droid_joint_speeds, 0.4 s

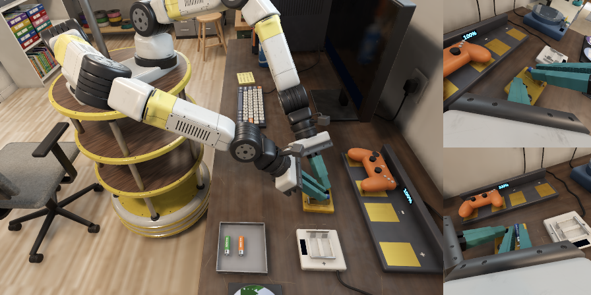R joints 9 82 46 60 110 -15 7, 889 122 58, 58 48 -66, 64 -77 0, 12. L joints 17 66 12 77 120 10 23, 874 175 35, 71 -25 -66, -33 -94 0, 0. Camera 1066 -326 648, -58 44 -68, 66 75 -7

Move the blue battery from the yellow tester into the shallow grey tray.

[-0.10, -0.35, -0.46, 0.25, -0.13, 0.20, 0.71, 1.00, 0.05, -0.06, 0.09, 0.03, -0.08, -0.08, 0.04, 1.00]
